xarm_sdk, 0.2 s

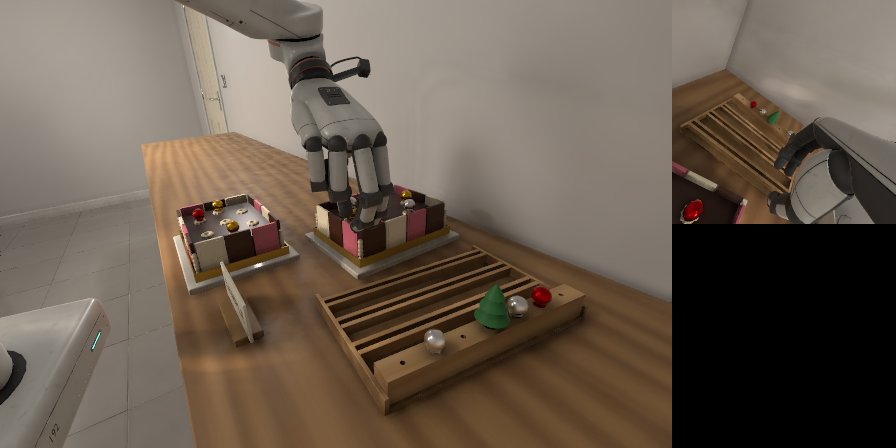R 605 25 933, -2 -2 -100, 12 -99 2, 35, tips 21 38 177, 34 94 178, 9 95 178, -14 57 94, -30 56 85. Camera 438 -406 1121, 27 87 -41, 94 -33 -6
arm.set_servo_cartesian([605.0, 24.7, 933.3, 179.0, 1.2, 7.0])
arm.set_gripper_position(220)
arm.move_thumb(21.2, 37.9, 176.7)
arm.move_index(34.1, 94.1, 177.9)
arm.move_middle(9.0, 94.8, 178.2)
arm.move_ring(-13.9, 56.8, 94.0)
arm.move_little(-30.5, 55.5, 84.6)

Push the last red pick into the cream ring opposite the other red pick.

arm.set_servo_cartesian([643.5, -17.6, 928.3, 179.3, 0.6, 6.5])
arm.set_gripper_position(219)
arm.move_thumb(21.4, 38.0, 176.7)
arm.move_index(34.1, 94.2, 177.8)
arm.move_middle(9.0, 94.9, 178.1)
arm.move_ring(-14.0, 56.8, 94.1)
arm.move_little(-30.1, 55.4, 84.1)
